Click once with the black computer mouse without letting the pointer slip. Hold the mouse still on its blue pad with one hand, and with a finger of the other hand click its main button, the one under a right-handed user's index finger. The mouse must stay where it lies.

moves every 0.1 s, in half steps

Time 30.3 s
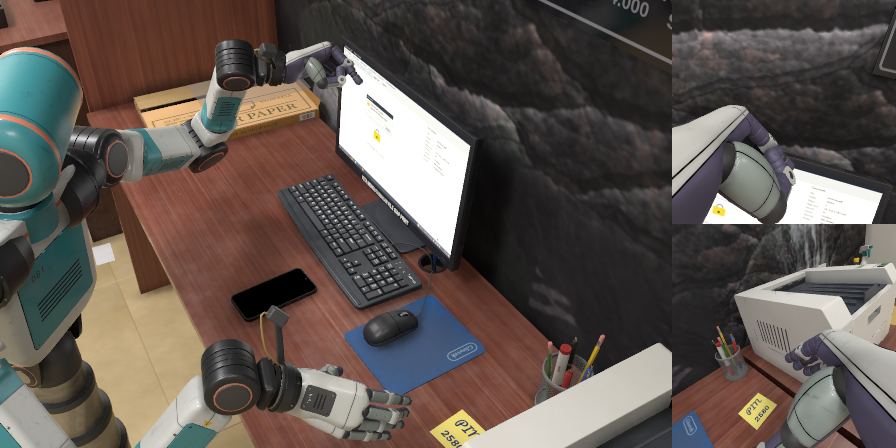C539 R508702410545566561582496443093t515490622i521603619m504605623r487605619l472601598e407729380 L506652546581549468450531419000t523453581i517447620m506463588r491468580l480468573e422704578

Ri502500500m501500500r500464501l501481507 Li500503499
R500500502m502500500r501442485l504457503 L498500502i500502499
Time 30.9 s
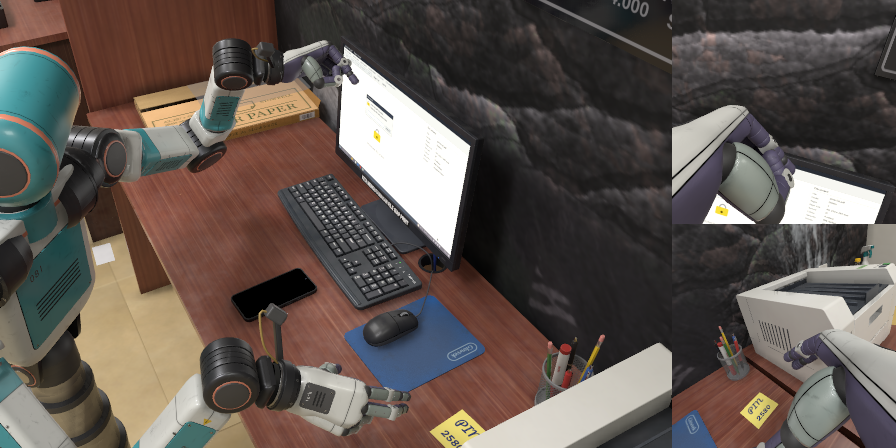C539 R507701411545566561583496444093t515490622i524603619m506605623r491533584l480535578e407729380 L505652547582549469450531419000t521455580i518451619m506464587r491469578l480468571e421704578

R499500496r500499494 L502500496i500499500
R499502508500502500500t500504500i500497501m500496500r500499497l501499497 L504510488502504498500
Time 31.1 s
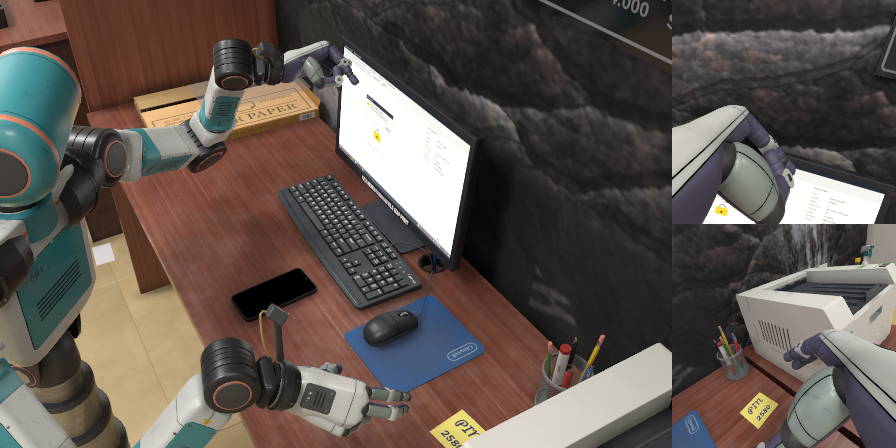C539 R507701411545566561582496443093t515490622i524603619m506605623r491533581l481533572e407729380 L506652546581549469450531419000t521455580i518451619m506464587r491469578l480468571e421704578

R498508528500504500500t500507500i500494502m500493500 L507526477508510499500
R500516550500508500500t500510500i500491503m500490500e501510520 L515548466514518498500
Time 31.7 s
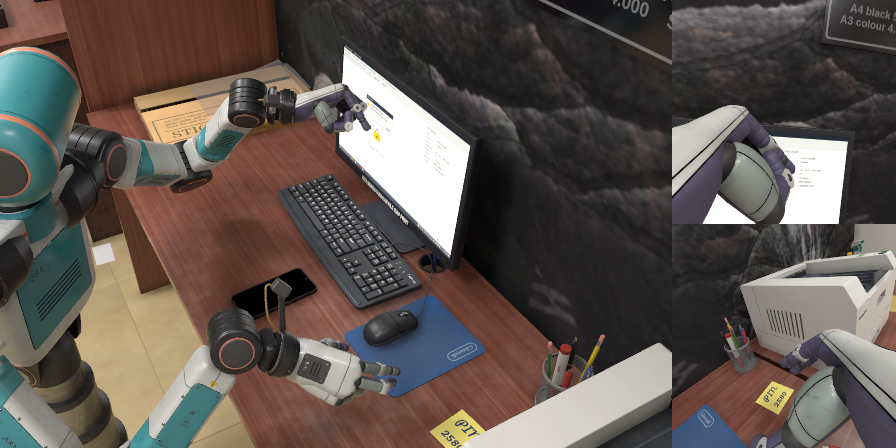C539 R507708429551565557576497435078t515501622i524594622m506594623r491531579l481532571e408730385 L511672533574554459434546441000t521455580i518450619m506464587r491469578l480468571e412716573

R494534580500512500500t500501500i499500500m500499500r500500499l501500500e517492508 L516592454521530497500
R496536580502510500500t500501500i500499500m500499500e523490513 L516592454521530497500
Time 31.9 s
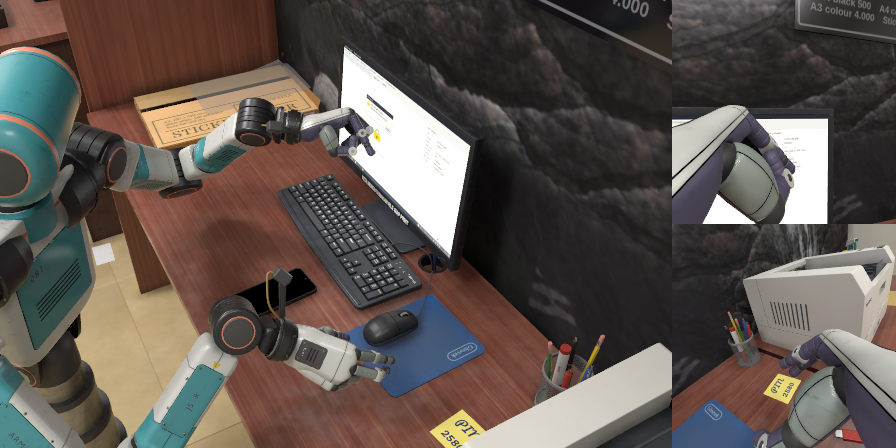C539 R506712438553565554573497432071t515505622i524592622m506592623r491532578l482532570e410730386 L512682527569557456428551452000t521455580i518450619m506464587r491469578l480468571e407719572

R496538578502510500500t500498500e518500533 L516592456523532497500
R496540576502512502500e511512556 L516592456523532495500
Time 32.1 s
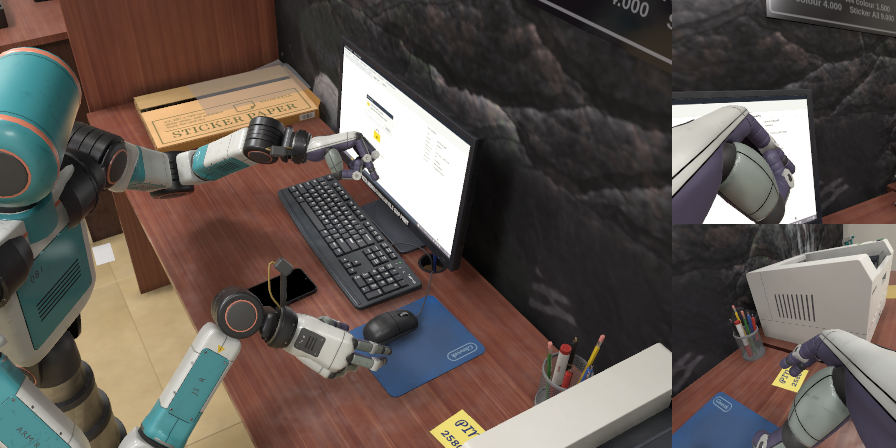C539 R506716446555565552570498429073t515504622i524592622m506592623r491532578l482532570e412729389 L514692522564560453424555466000t521455580i518450619m506464587r491469578l480468571e403719573

R496540578502512502500e507516569 L516592458523530495500
R500542577502512500500e503516571 L518592458523530497500
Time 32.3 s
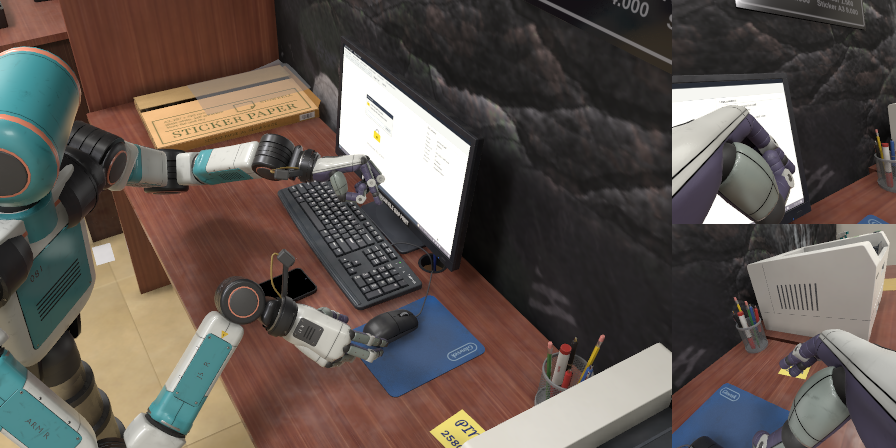C539 R506719453557565551568499426073t515503622i524591622m506592623r491532578l482532570e413731396 L516700519561562451422558476000t521455580i518450619m506464587r491469578l480468571e402718574

R503544573502512500500e501514569 L518592456522532499500
R505548573500512500500e513500554 L518592456523532497500
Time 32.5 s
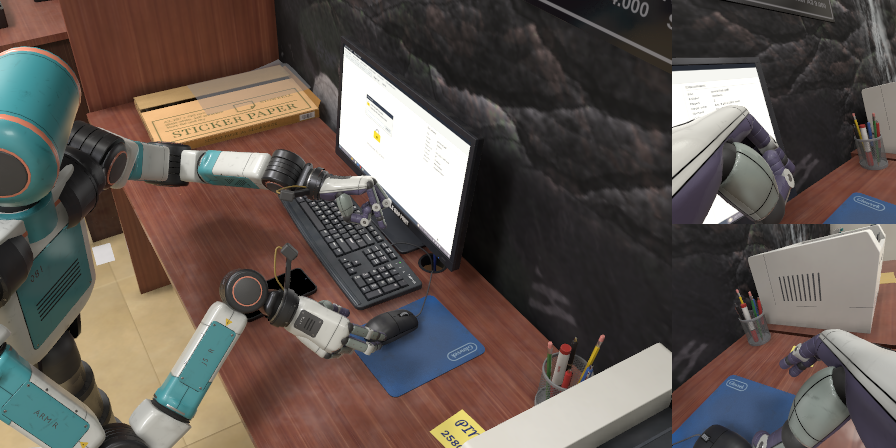C539 R506726463560564548563499423073t515503622i524591622m506592623r491532578l482532570e413733404 L518713512555567450420560494000t521455580i518450619m506464587r491469578l480468571e404714577

R507550571500512500500e530480534 L520590456523530497500
R510548560502510500500e540470521 L519582460521528497500
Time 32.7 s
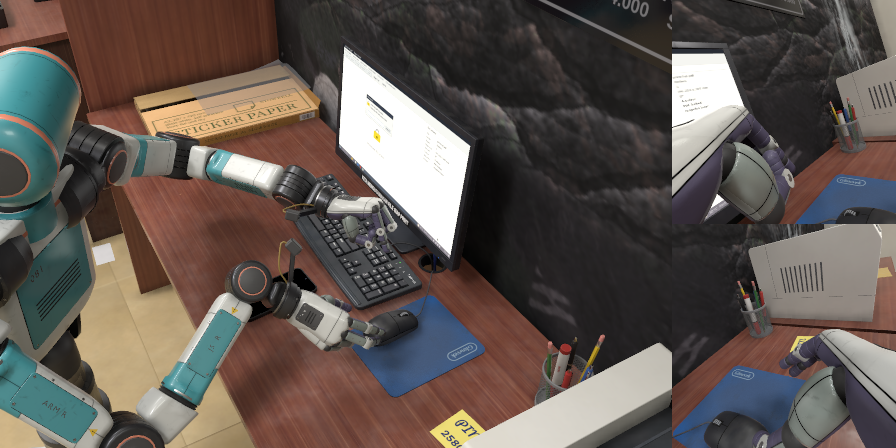C539 R507731471562564545560499420073t515503622i524591622m506592623r491532578l482532570e416731408 L520724508550571450421561509000t521455580i518450619m506464587r491469578l480468571e409710579

R510542548502508500500e538468517 L516568466516524498500
R510532534500508500500e530474516 L512552473512518500500
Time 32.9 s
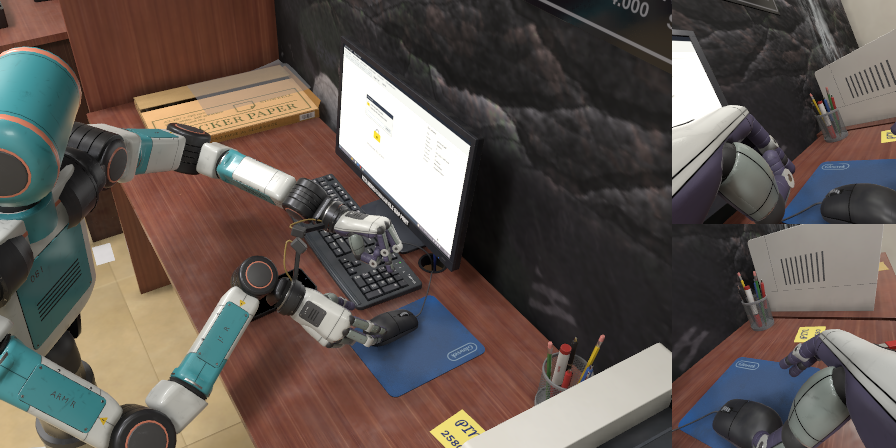C539 R508736476563564543557500418073t515503622i524591622m506592623r491532578l482532570e420727410 L521732504546574450423561520000t521455580i518450619m506464587r491469578l480468571e415706579

R509522523e520482515 L508534483510512499500
R504514513500502502500e511492509 L505520491506508499500
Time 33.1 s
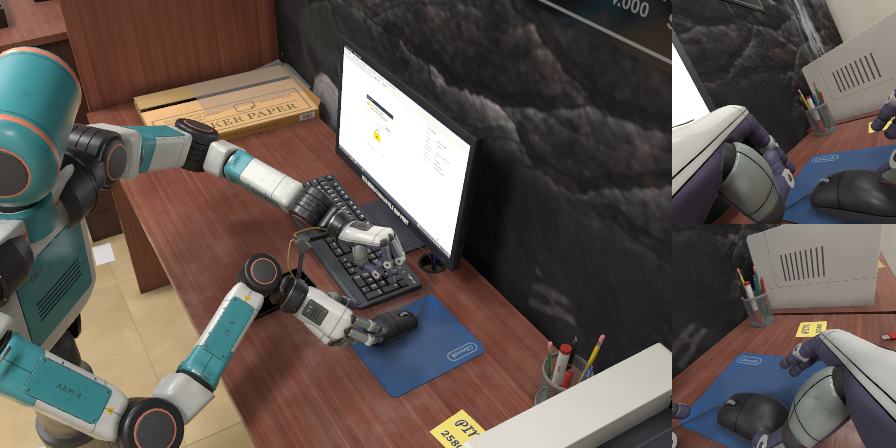C539 R509739479565564542555499416073t515503622i524591622m506592623r491532578l482532570e422725412 L522736502543576451425560526000t521455580i518450619m506464587r491469578l480468571e418704579

Re503496504
hold
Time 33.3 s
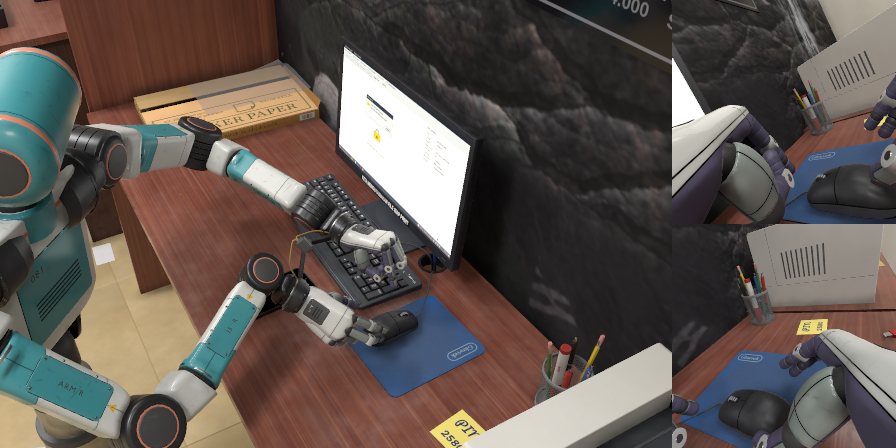C539 R509739480564564541555500416073t515503622i524591622m506592623r491532578l482532570e423725413 L523738501543576451425560528000t521455580i518450619m506464587r491469578l480468571e419703579

hold
hold
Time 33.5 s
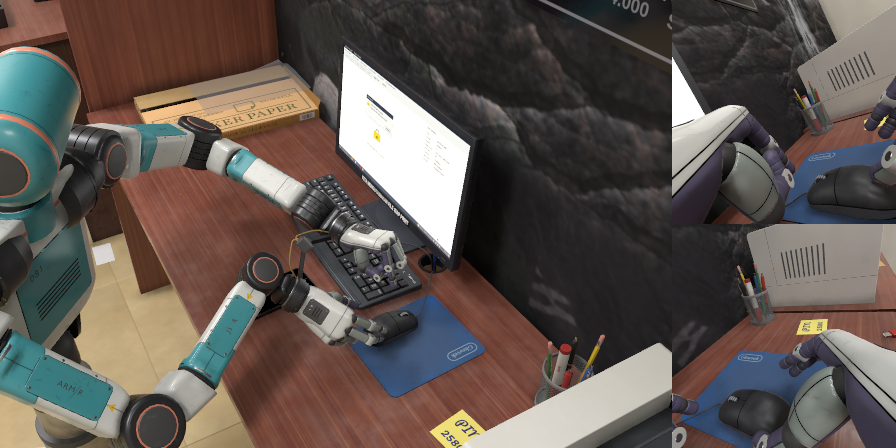C539 R509739480564564542555500416073t515503622i524591622m506592623r491532578l482532570e423725413 L523737501543576451425560528000t521455580i518450619m506464587r491469578l480468571e419703579

R500500500
hold
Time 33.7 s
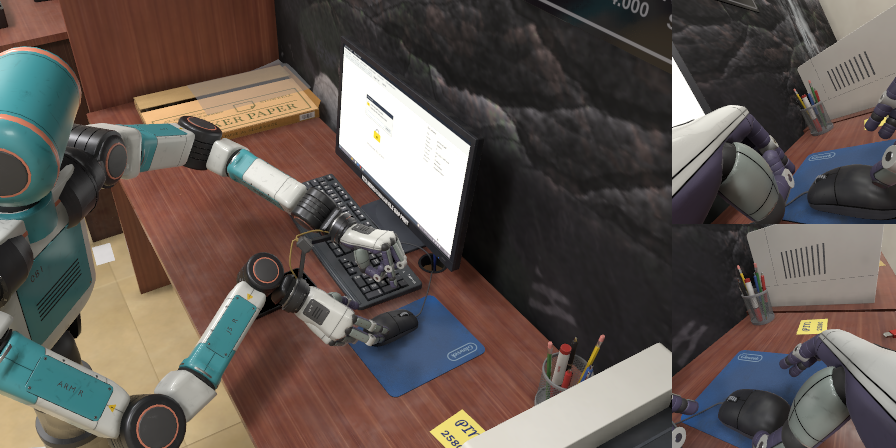C539 R509739480564564542555500416073t515503622i524591622m506592623r491532578l482532570e423725412 L523737501543576451425560528000t521455580i518450619m506464587r491469578l480468571e419703579

L498496498
hold
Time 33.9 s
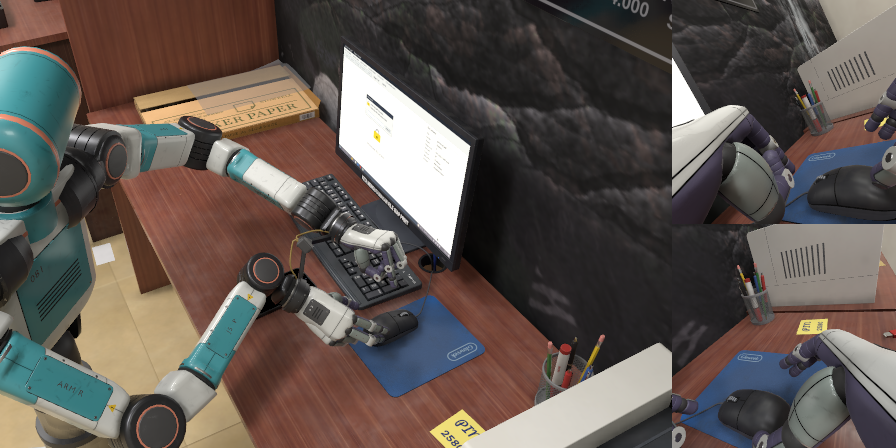C539 R509740480564564542555500416073t515503622i524591622m506592623r491532578l482532570e423725412 L523737501543576451425560528000t521455580i518450619m506464587r491469578l480468571e420703579

hold
R502502502
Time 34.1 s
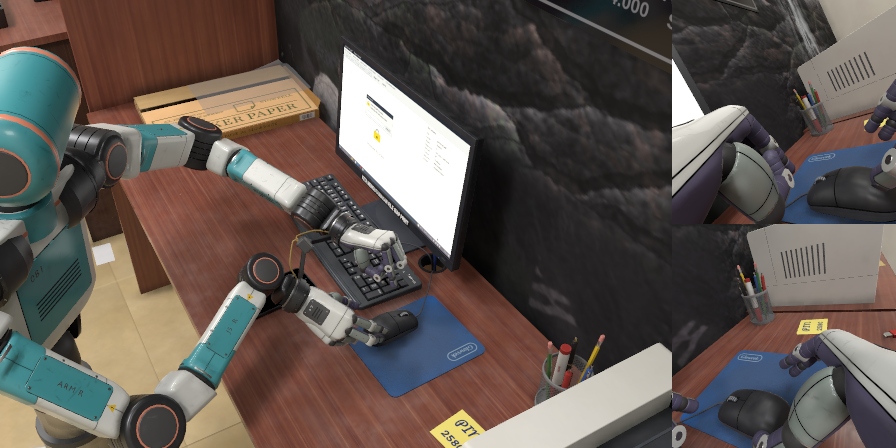C539 R509740480564565542555500416073t515503622i524591622m506592623r491532578l482532570e423725412 L523737501543576451425560528000t521455580i518450619m506464587r491469578l480468571e420703579

R511516507e512490504
R521530513500502500500e521480509 L500498500
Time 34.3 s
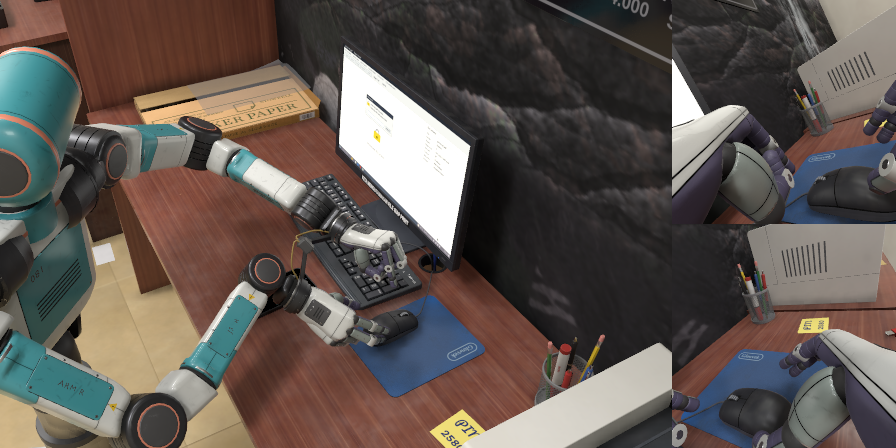C539 R510741481564565542555500416073t515503622i524591622m506592623r491532578l482532570e424724413 L523737501543576451425560528000t521455580i518450619m506464587r491469578l480468571e419703579

R526536513e523476513
R524536515e520476515
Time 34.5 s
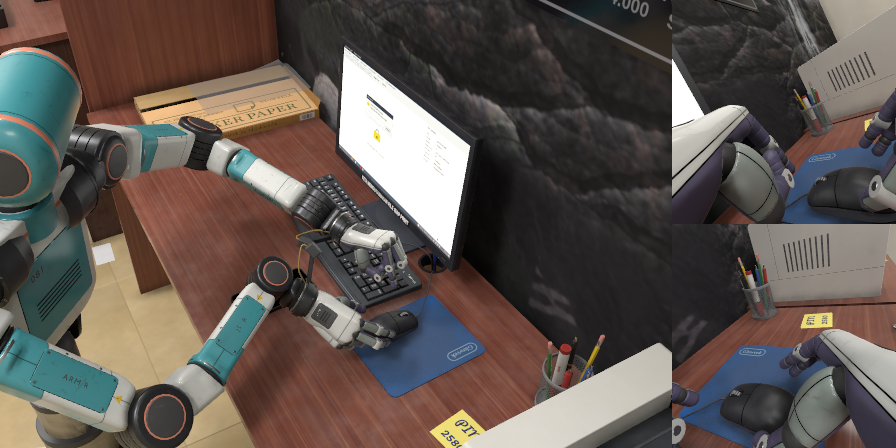C539 R513745482564564541554500416073t515503622i524591622m506592623r491532578l482532570e426722415 L523737501543576451425560528000t521455580i518450619m506464587r491469578l480468571e420703579

R521528511e517480512
R513520506e511486509
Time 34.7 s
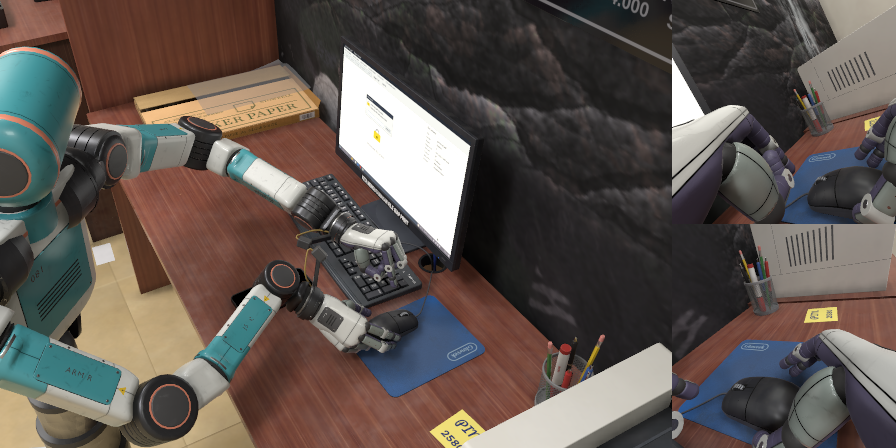C539 R516749483565564541554500416073t515503622i524591622m506592623r491532578l482532570e428719416 L523737501543576451425560528000t521455580i518450619m506464587r491469578l480468571e420703579

R506510503e505492505
hold
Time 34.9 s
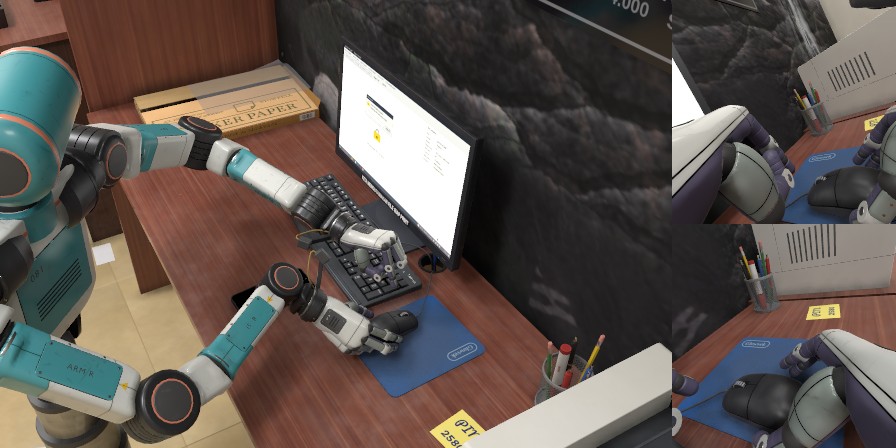C539 R517750484565564541554500416073t515503622i524591622m506592623r491532578l482532570e429718417 L523737501543576451425560528000t521455580i518450619m506464587r491469578l480468571e420703579

hold
Rt500502500i500494501m500498500 L501504496
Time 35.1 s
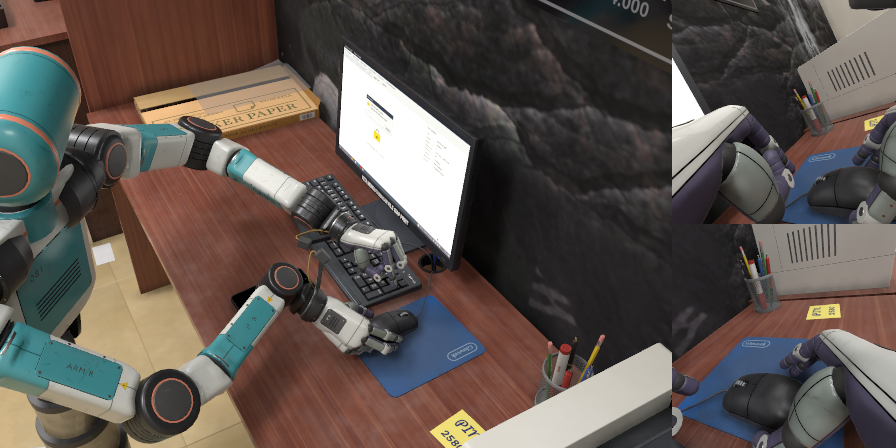C539 R517750484564564541554500416073t515503622i524591622m506592623r491532578l482532570e429718417 L523737501543576451425560528000t521455580i518450619m506464587r491469578l480468571e420703579

Rt500505500i500491501m500495500 L503508490
L506514487
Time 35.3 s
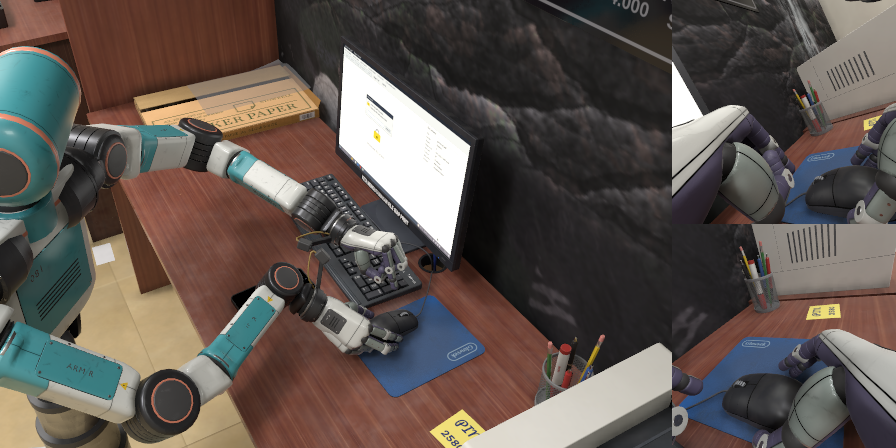C539 R517750484564564541554500416068t515505622i524587623m506590623r491532578l482532570e429718417 L523738500543576451425560528000t521455580i518450619m506464587r491469578l480468571e420704578

Rt500504500m500495500 L508518485
Ri500497500m500495500 L508520483
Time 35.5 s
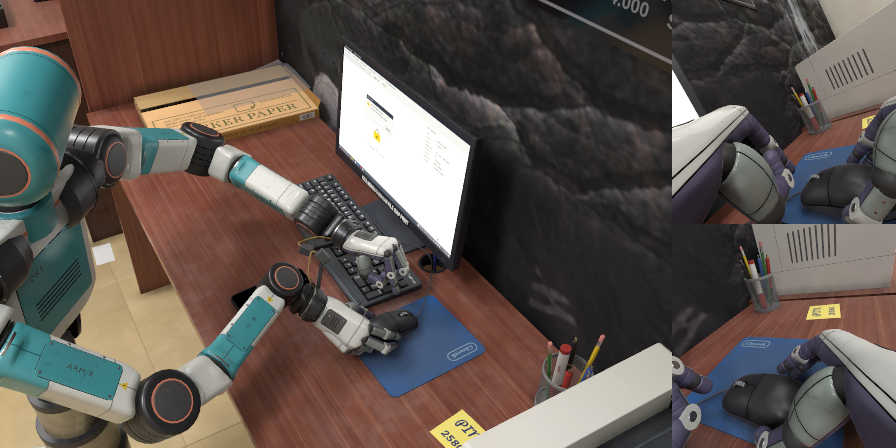C539 R517750484564565541554500416062t515508622i524583623m506587623r491532578l482532570e429718417 L524740498543576451425560528000t521455580i518450619m506464587r491469578l480468571e421706577

Rt500502500m500495500 L506522483
Rt500503500i500498500m500495500 L504520486
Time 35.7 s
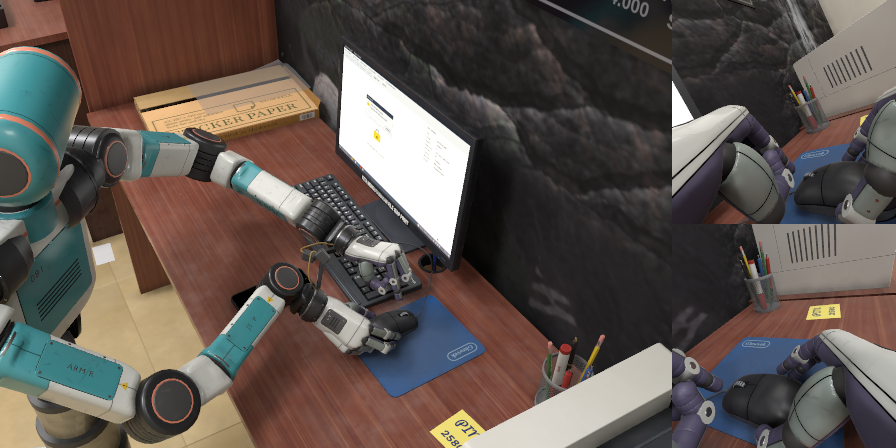C539 R517750484564565541554500416058t515509622i524581623m506584623r491532578l482532570e429718417 L525743497543576451425560528000t521455580i518450619m506464587r491469578l480468571e422709575

Rt500504500i500498500m500495500 L501516490500502500500
R498498502t500505500i500498500m500495500 L501512496
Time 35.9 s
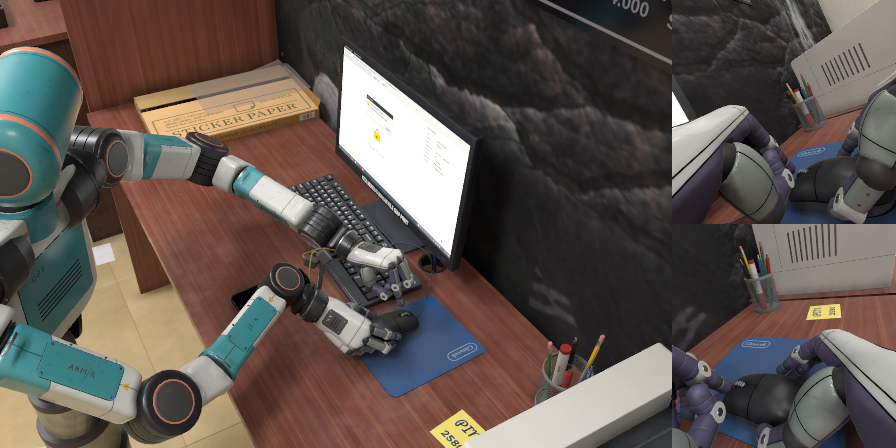C539 R517750484564565541554500416055t515511622i524581623m506581623r491532578l482532570e429718417 L526745495542576451425560528000t521455580i518450619m506464587r491469578l480468571e423710573

Rt500505500i500498500m500495500 L498508500
R498500500t500501500i500498500m501500500 L498508498
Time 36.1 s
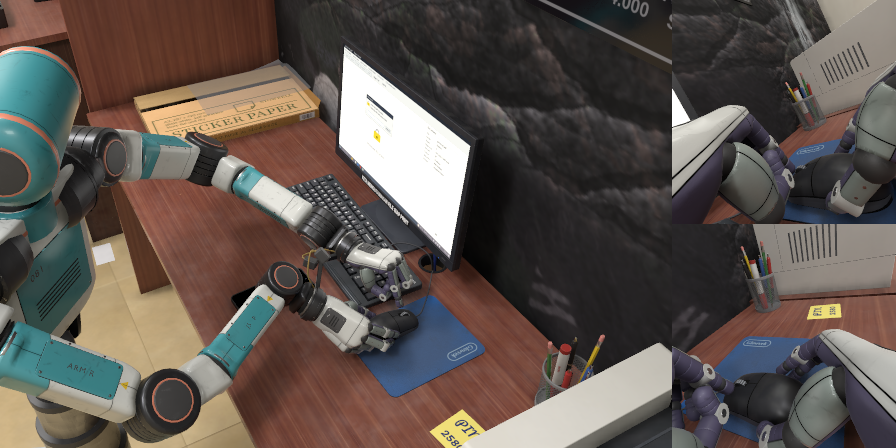C539 R516750485564564541554500416052t515513622i524579623m506579623r491532578l482532570e429718417 L525746496542576450425560528000t521455580i518450619m506464587r491469578l480468571e422710573

R500500498t500499500i500498500 L502508496
R500500498i500498500 L502510496
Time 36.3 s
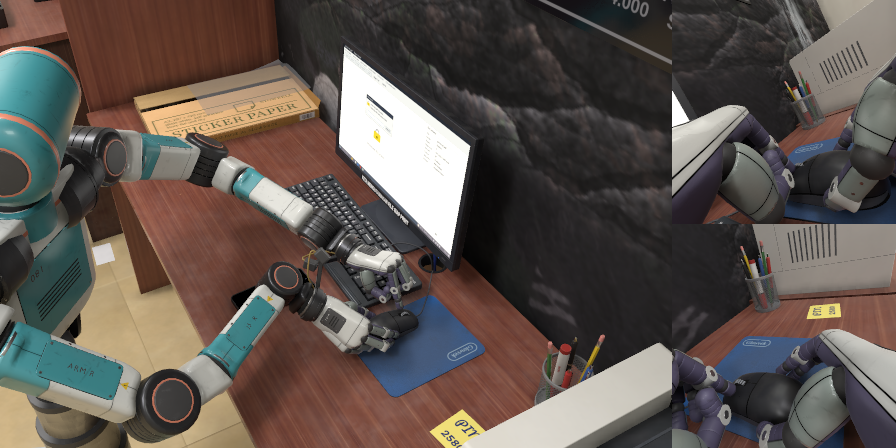C539 R517750484564565541554500416052t515512622i524578623m507580623r491532578l482532570e429718417 L526747495542576450425560529000t521455580i518450619m506464587r491469578l480468571e423711573

Ri500496500 L500510498
R500498498i500493500 L498508500
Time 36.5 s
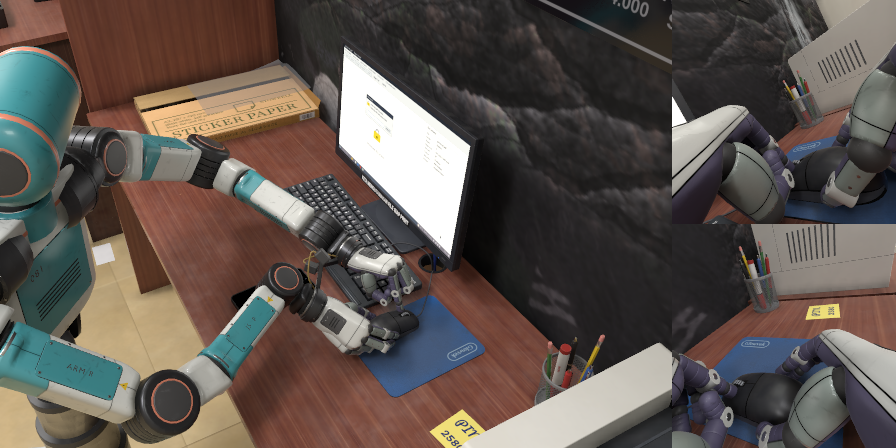C539 R516750484565565541554500416052t515511622i524577623m507580623r491532578l482532570e428718417 L526748495542576450426560529000t521455580i518450619m506464587r491469578l480468571e423711572

R502498500i500493500 L498510502
R499500504t500506499i500497499m499497499 L498508504i500501500
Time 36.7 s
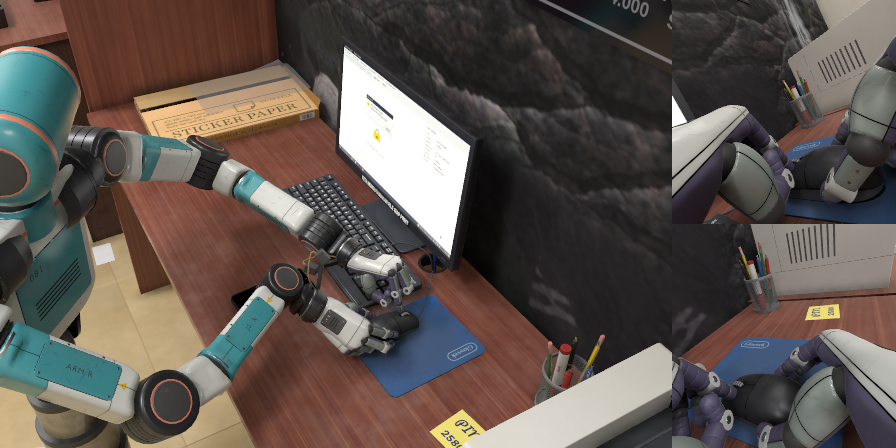C539 R517750483565564541554500416051t515511622i524575623m507580623r491532578l482532570e428718416 L526748495542576450426561529000t521455580i518449620m506464587r491469578l480468571e423712572

Rt500511498i499496499m499495499r500499496l501500497 L498506502i500502499
R500500502t500510499l502499496
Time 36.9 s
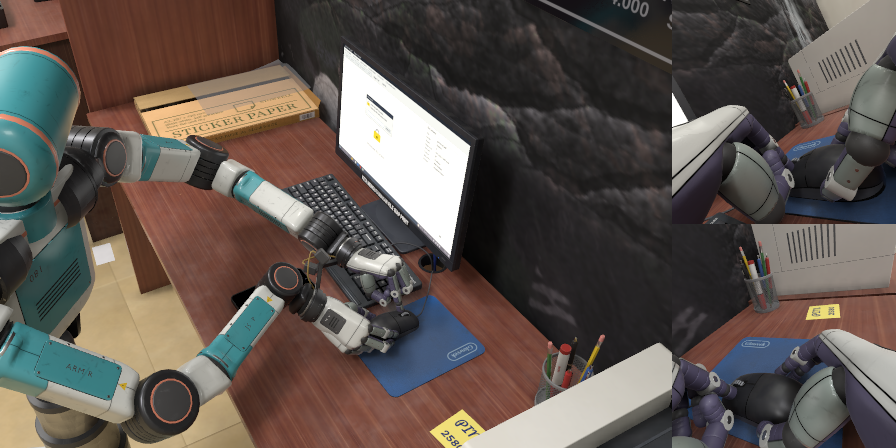C539 R516750484564564541554500416049t515513622i524576623m506579623r491531578l482532570e428718417 L526748495543575450426561528000t521455580i517448620m506464587r491469578l480468571e423712572

Ri499493499r500499496 L500506500
Rm500495499r500499496l502499496 L500504500i501504499
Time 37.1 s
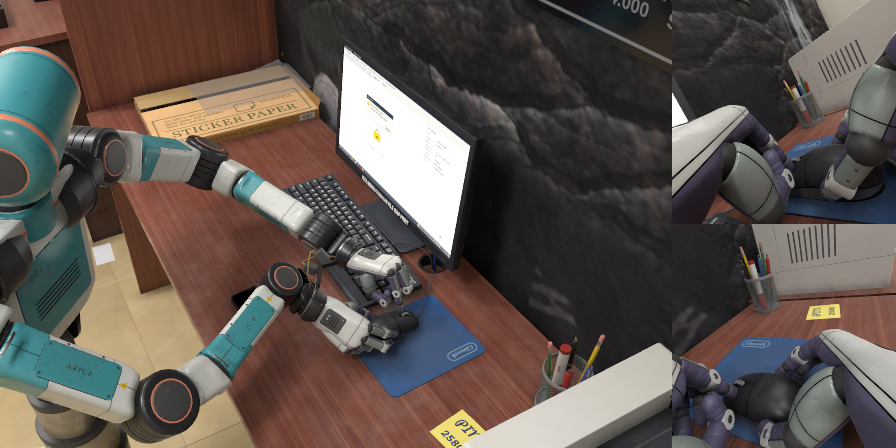C539 R517750484564564541554500416048t515514622i524576623m506579623r491531575l483531567e428718417 L526748495543575450426561528000t521455580i517448620m506464587r491469578l480468571e423712572

Rr500499496l501499496 L500492500
Rt500506499i500495500m500497500r500499497l501500498 L498478500
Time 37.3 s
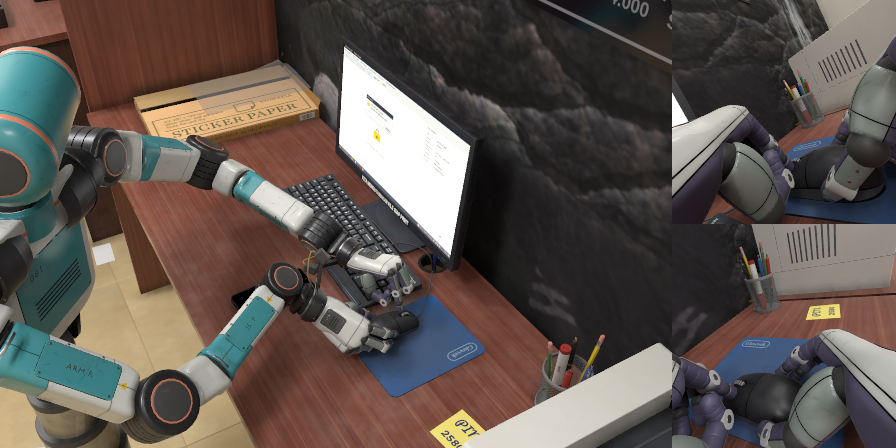C539 R517750484564564541554500416048t515513622i524575623m506578623r492530573l483530564e428718417 L526748495543576450426560529000t521455580i518449620m506464587r491469578l480468571e423711572

Rt500502500i500499500m500499500r500500501l500500501 L498470502i500503499
Rt500499500i500501500m500501500r500501503 L495464505i499500500
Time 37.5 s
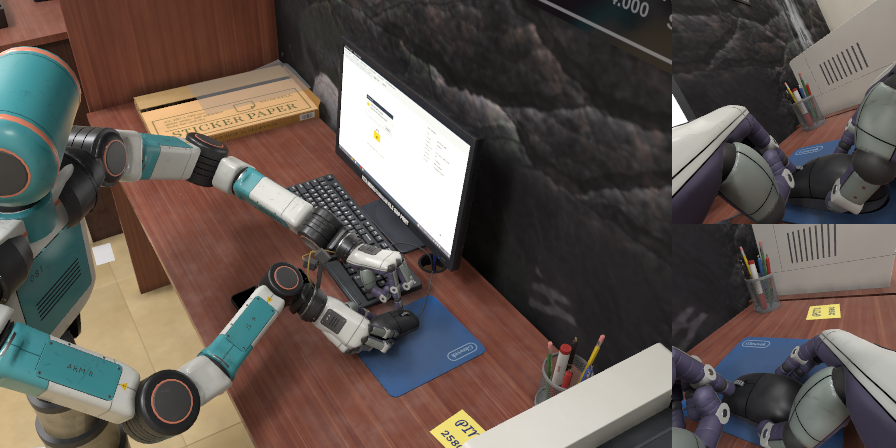C539 R517750484564564541554500416049t515513622i524576623m506579623r492530573l483530563e428718417 L525745495542576450425560529000t521455580i518452619m506464587r491469578l480468571e423710573

R500500502r500501502l500501503 L489454511i500499500
Rt500499500i500501500m500501500 L482446516
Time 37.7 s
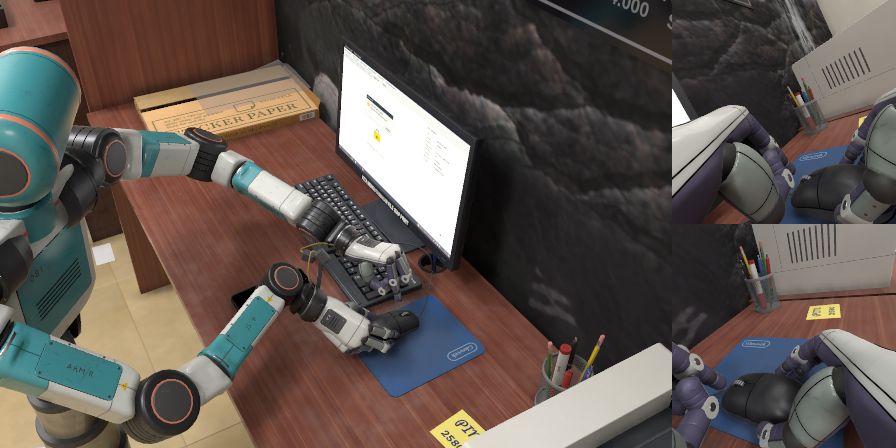C539 R517750484564565541554500416051t515512622i524577623m506579623r492530575l483531565e428718417 L524740496542576450425560529000t521455580i518451619m506464587r491469578l480468571e422707576

Rt500499500i500501500m500501500 L475442523
Rt500497500i500503500m500504500 L470446528
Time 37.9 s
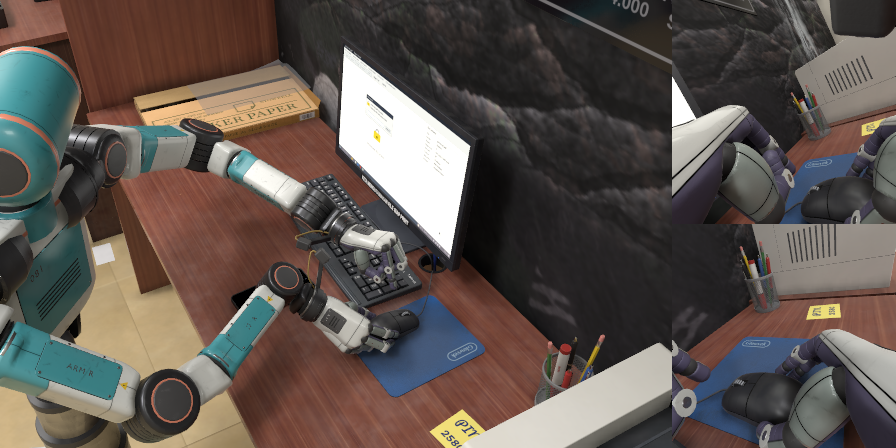C539 R517750484564565541554500416052t515512622i524578623m506580623r492531575l483531566e428718417 L522734499542576451426560529000t521455580i518451619m506464587r491469578l480468571e420703579

Rt500494500i499509500m500507500r500500501l500500502 L466450532
R498496500t500492499i499510500m500510500r500500502 L461454533
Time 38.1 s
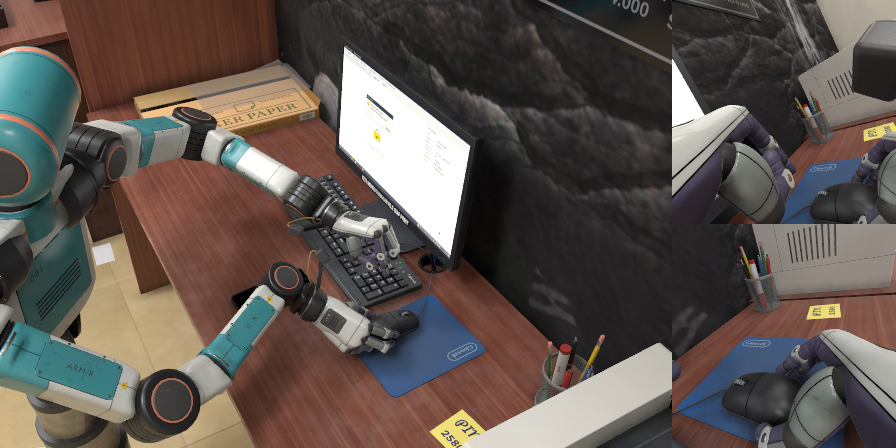C539 R517750484564565541554500416058t515509622i524581623m506583623r492531575l483531566e428718417 L518728502542576451425560528000t521455580i518451619m506464587r491469578l480468571e416698583

R493482495t500492499i500511499m500510500l500501502e510488485 L459458535
R487466492t500501500i500502500m500501500l500501502e520478472 L461460537
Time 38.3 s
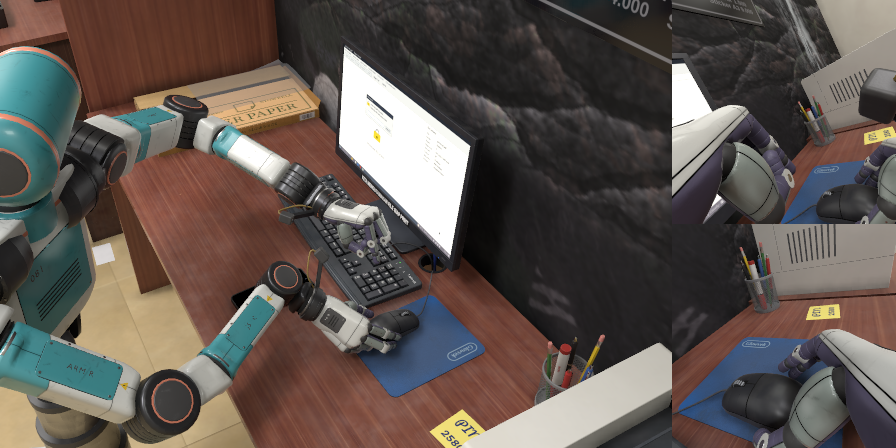C539 R516749484564564541554500416070t515504622i523588623m506590623r492531577l483531568e429718416 L514724506542576451425560529000t521455580i518451619m506464587r491469578l480468571e412692587

R475450487t500501500i500502500m500501500r500501501l500501502e515480466 L464466532
R464440483t500498500i500504499m500503500l500501502e507488463 L470474526
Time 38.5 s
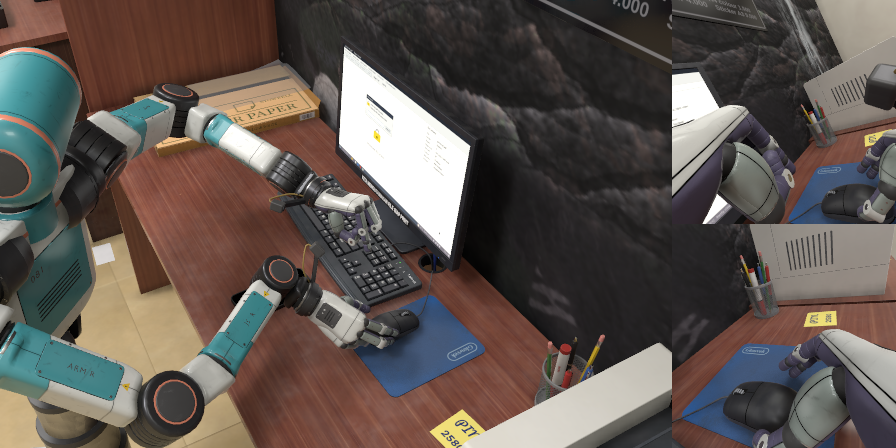C539 R514744483564564541554500416069t515505622i523589623m506589623r492531577l482532569e431715412 L510720510542576450425560529000t521455580i518451619m506464587r491469578l480468571e407687589

R456436478t500492500i500508498m500508500l500501502e507486459 L479480522
R452438478t500490500i500509498m500510500e508482457 L484488512
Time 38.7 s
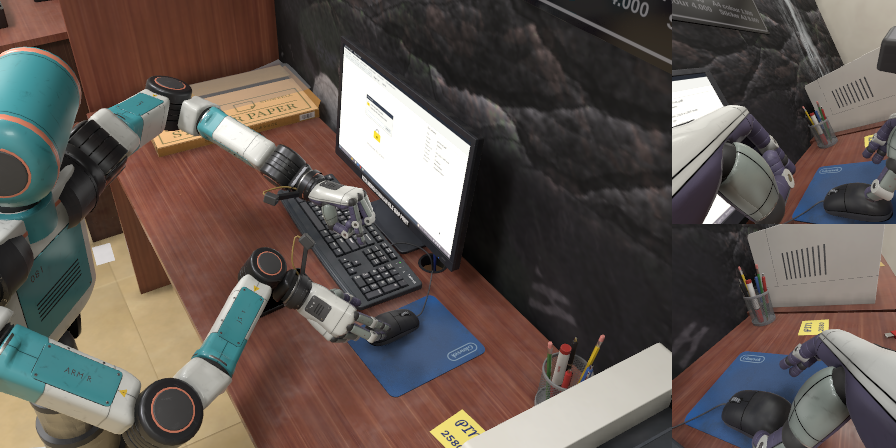C539 R509737480565564541554500416076t515502622i523593622m506593623r492532578l482532569e432714407 L507718512542576450426560529000t521455580i518451619m506464587r491469578l480468571e405684591

R448442477t500493500m500507500e503486460 L491494505
R447446475l500500501e498492466 L498496504
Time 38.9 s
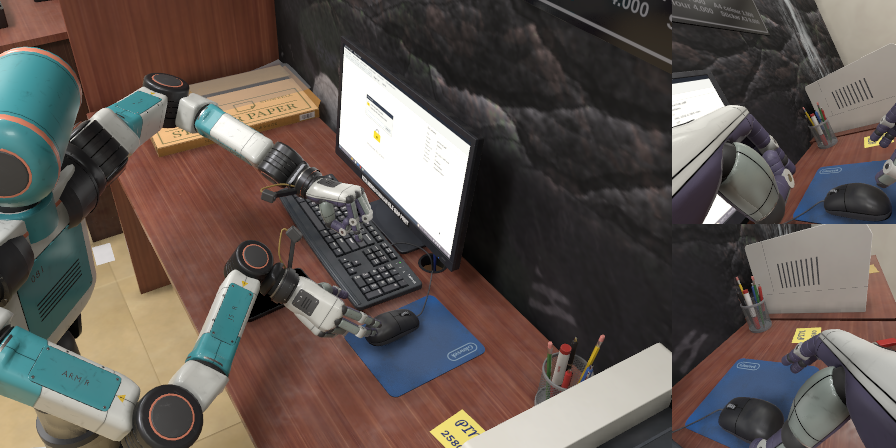C539 R504730477565564541554500416088t515496622i524598621m506599623r492532578l482533570e433712403 L506717512542576450426560529000t521455580i518451619m506464587r491469578l480468571e404683591

R450456477e496496471 L500498502
R458464481e497498477
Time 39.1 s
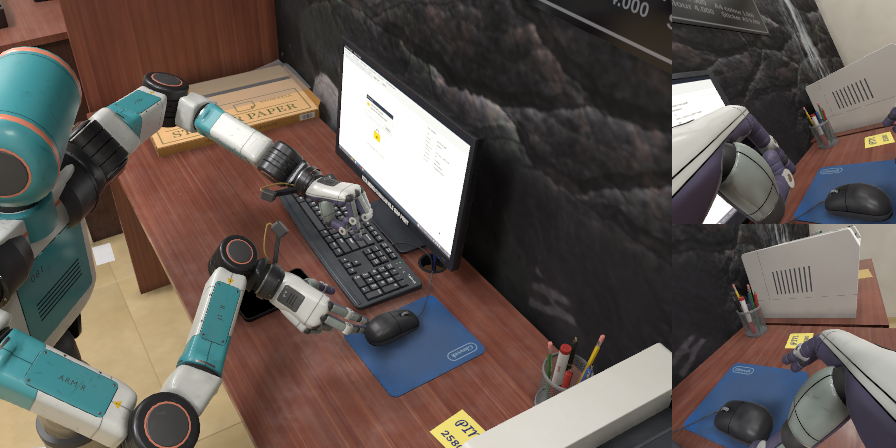C539 R498725475564564541554500416089t515495622i523599621m506600623r492532578l482532570e432712400 L506717513542576450426560529000t521455580i518451619m506464587r491469578l480468571e403683591

R470474486e498498486
R479484491e499498490
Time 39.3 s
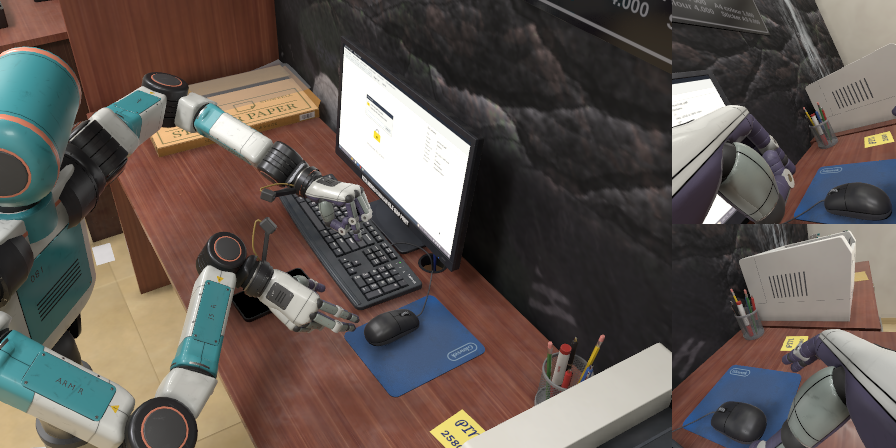C539 R494722473564564541554500416089t515495622i523599621m506600623r492532578l482532570e432712398 L506717513542576450426560529000t521455580i518451619m506464587r491469578l480468571e403683591

R490492497
hold
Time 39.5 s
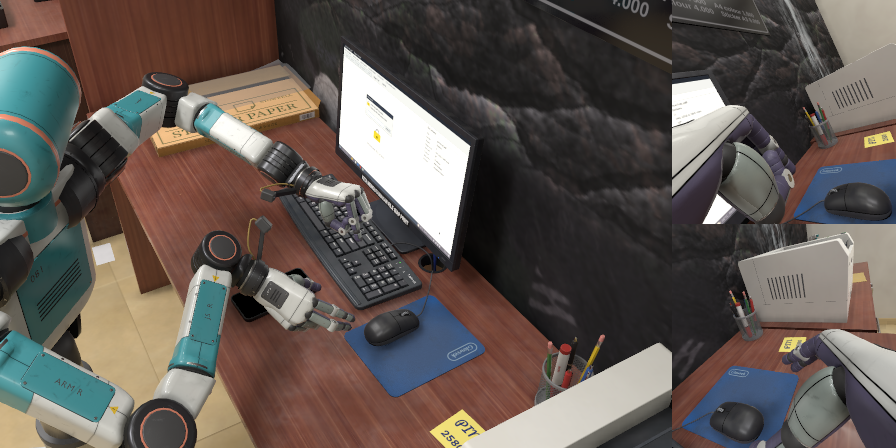C539 R493722473564564541554500416089t515495622i523599621m506600623r492532578l482532570e432711397 L506717513542576450425560529000t521455580i518451619m506464587r491469578l480468571e403683591

R500498500
R498498500 L498498502
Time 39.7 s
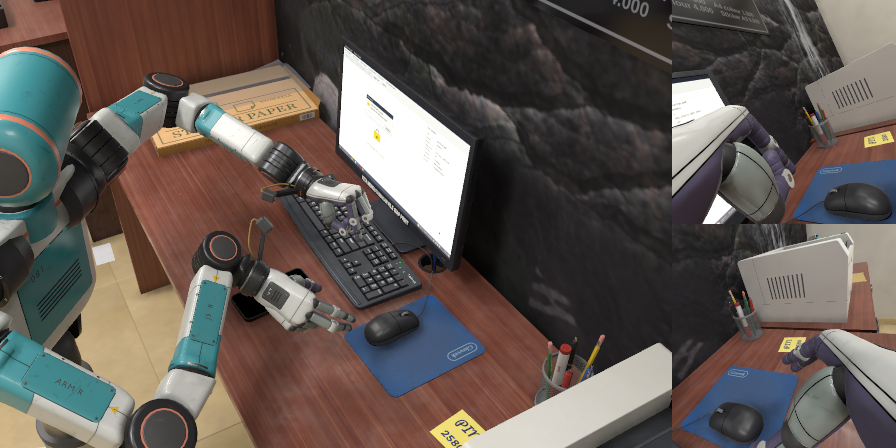C539 R493722472564565541554500416089t515495622i523599621m506600623r492532578l482532570e432711397 L507717512542576450426560529000t521455580i518451619m506464587r491469578l480468571e404683591

hold
R500500500 L500500500
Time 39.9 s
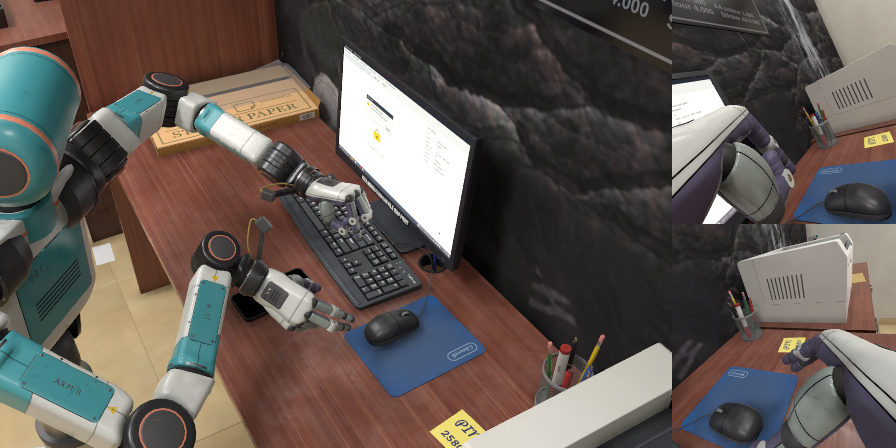C539 R493721472565564541554500416089t515495622i523599621m506600623r492532578l482532570e432711397 L506717513542576450426560529000t521455580i518451619m506464587r491469578l480468571e404683591

L498500500
hold
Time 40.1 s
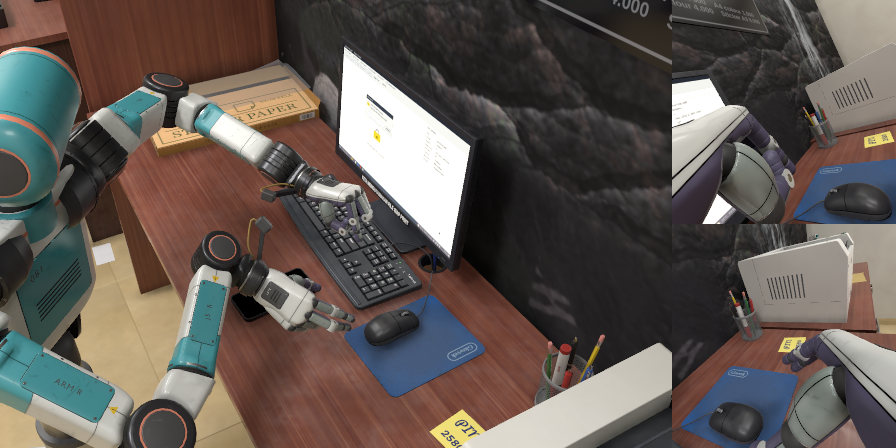C539 R493721472564564541554500416089t515495622i523599621m506600623r492532578l482532570e432711397 L506717513542576450425560529000t521455580i518451619m506464587r491469578l480468571e403683591

hold
R500500500 L500500502
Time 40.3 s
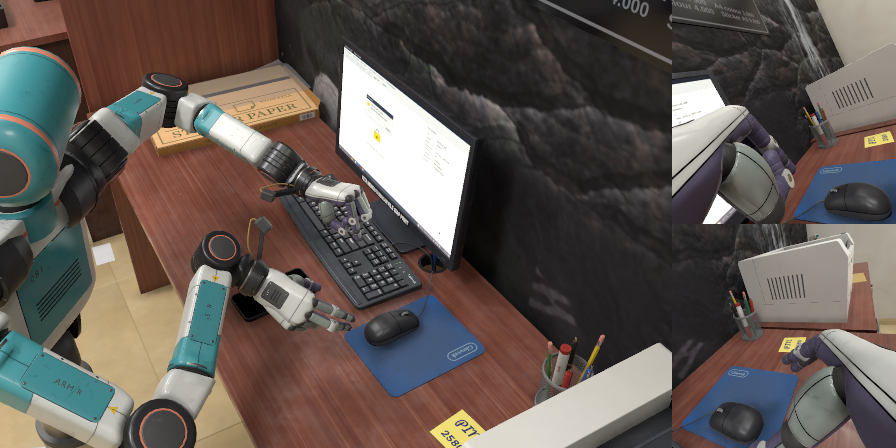C539 R493721472564564541554500416089t515495622i523599621m506600623r492532578l482532570e432711397 L506717513542576451425560529000t521455580i518451619m506464587r491469578l480468571e403683591

L498500502
L498500500
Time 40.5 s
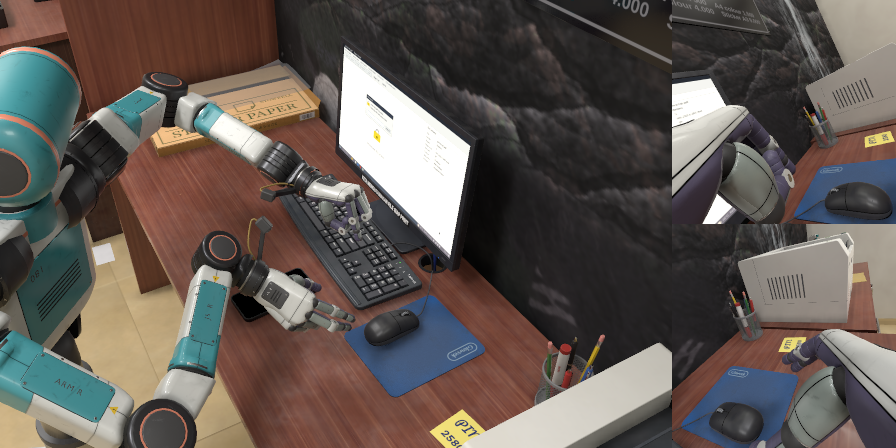C539 R493722472564564541554500416089t515495622i523599621m506600623r492532578l482532570e432711397 L506717513542576450426560529000t521455580i518451619m506464587r491469578l480468571e403683591

hold
hold
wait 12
